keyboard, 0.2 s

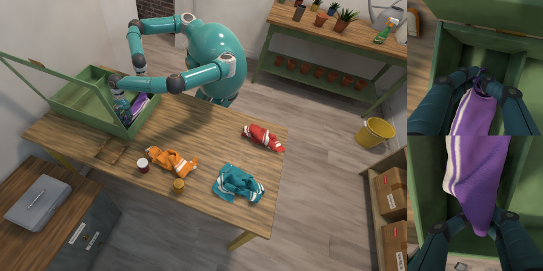R -275 947 965, 1 100 0, -99 1 17, 0, tips 0 -7 146, 12 6 148, -12 -1 146. L -347 945 735, 8 95 -30, -97 14 19, 0, tips 0 8 146, 12 -1 146, -12 -4 148. Base. Camera 1021, 8 81 58, 100 -9 0

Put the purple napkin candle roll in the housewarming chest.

R> d2 f9 L> a1 f8 w1
